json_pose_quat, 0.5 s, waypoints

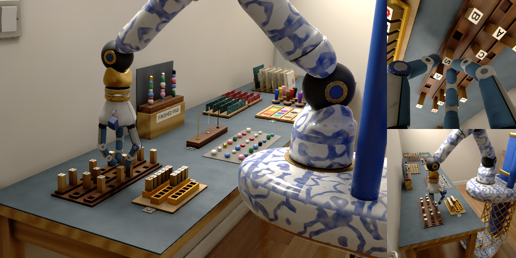R 513 150 69, 0 1 -100, 100 -1 0, 16, tips 0 -28 147, 9 5 147, -9 5 147. Base. Camera -155 1070 482, 43 -86 -28, -89 -46 4
{"arm": {"position": [0.513, 0.150, 0.069], "rotation": [0.002, -0.710, -0.704, -0.004], "gripper": 0.016, "thumb": [0.000, -0.028, 0.147], "index": [0.009, 0.005, 0.147], "middle": [-0.009, 0.005, 0.147]}, "base": [0.000, 0.000, 0.000]}

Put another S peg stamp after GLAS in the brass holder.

{"arm": {"position": [0.516, 0.151, 0.054], "rotation": [0.003, -0.708, -0.706, -0.003], "gripper": 0.013, "thumb": [0.000, -0.027, 0.148], "index": [0.007, 0.004, 0.146], "middle": [-0.007, 0.004, 0.146]}}
